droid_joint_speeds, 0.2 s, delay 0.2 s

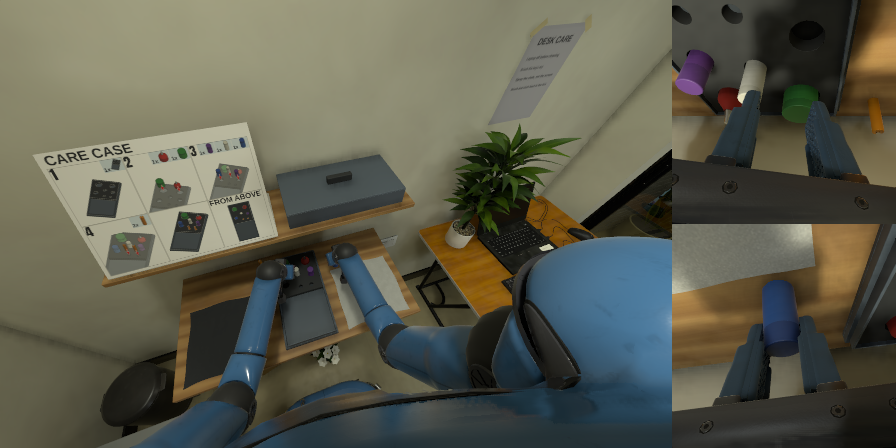R joints -3 11 76 -1 -57 1, 609 -187 50, 50 2 -87, -5 100 0, 27. L joints -22 13 81 -2 -63 4, 587 18 89, 47 -16 -87, 32 95 0, 40. Torso joints 803. Base. Camera 102 -25 905, 61 -20 -76, -32 -95 0

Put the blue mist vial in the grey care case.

[-0.01, -0.02, 0.05, -0.01, -0.01, 0.01, 1.00, 0.39, 0.19, -0.26, 0.13, 0.07, -0.33, 0.58, 0.000, 0.000, 0.000, 0.00]
